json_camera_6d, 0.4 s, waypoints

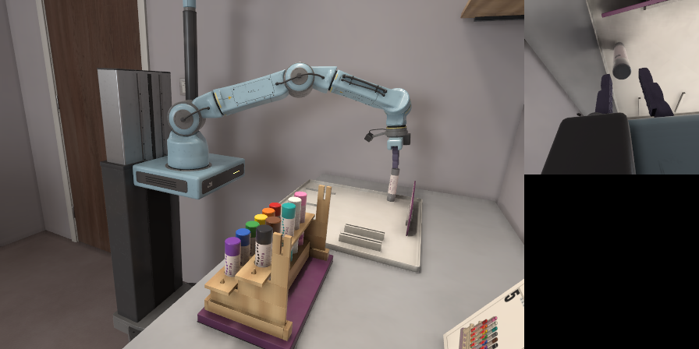R 455 -43 1060, 9 97 22, -44 24 -86, 35. Base. Camera 382, 4 -96 -28
{"arm": {"position": [0.455, -0.043, 1.060], "rotation": [0.892, 0.020, -0.452, -0.444, 0.239, -0.864], "gripper": 0.035}, "base": [0.000, 0.000, 0.000]}

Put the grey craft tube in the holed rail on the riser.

{"arm": {"position": [0.456, -0.013, 1.065], "rotation": [0.892, 0.021, -0.451, -0.443, 0.236, -0.865], "gripper": 0.035}, "base": [0.000, 0.000, 0.000]}
